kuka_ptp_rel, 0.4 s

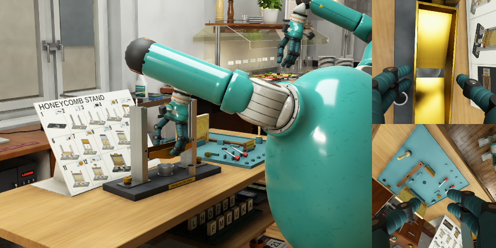R joints 129 94 -80 100 -63 98 62, 428 -320 366, 26 15 -95, -90 40 -18, 38, tips 0 -28 145, 12 27 147, -12 27 147. L joints 114 62 -96 112 -88 85 80, 461 206 114, 14 26 -96, 98 12 18, 66, tips 0 42 145, 12 -41 147, -12 -41 147. Torso joints 469. Base. Camera -729 1108 480, 76 -63 -19, -64 -77 0

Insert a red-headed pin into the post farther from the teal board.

R: PTP_REL {A1 -0.25, A2 -0.02, A3 -0.15, A4 -0.03, A5 -0.02, A6 -0.19, A7 -0.14}
L: PTP_REL {A1 4.82, A2 -0.76, A3 2.17, A4 1.85, A5 6.63, A6 3.04, A7 8.90}
L: GRIP(41.8)
L: SET_thumb({thumb_x 0.0, thumb_y -12.3, thumb_z 0.0})
L: SET_index({index_x 0.0, index_y 12.5, index_z 0.0})
L: SET_middle({middle_x 0.0, middle_y 11.6, middle_z 0.0})
